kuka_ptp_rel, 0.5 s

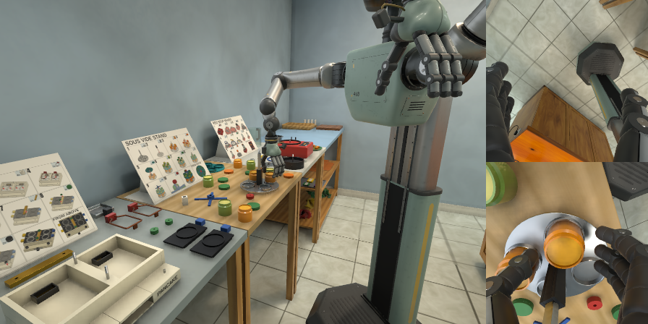R joints 90 60 -117 120 -66 -14 30, 395 -301 72, 0 0 -100, -45 89 0, 67, tips 0 -44 145, 23 41 147, 0 41 147, -23 41 147. L joints 8 137 6 119 -75 47 -145, 367 423 461, 0 0 -100, 0 -100 0, 126, tips 0 76 145, 23 -74 147, 0 -74 147, -23 -74 147. Torso joints 861. Base. Camera 792 860 466, -21 -94 -27, -97 22 -2

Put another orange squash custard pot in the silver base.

R: PTP_REL {A1 -0.69, A2 -18.52, A3 5.80, A4 -1.00, A5 -4.73, A6 2.64, A7 32.28}
R: GRIP(66.4)
L: PTP_REL {A1 -0.06, A2 0.25, A3 0.15, A4 -0.22, A5 -0.08, A6 0.28, A7 -0.14}
SET_torso({t1 -1.9})
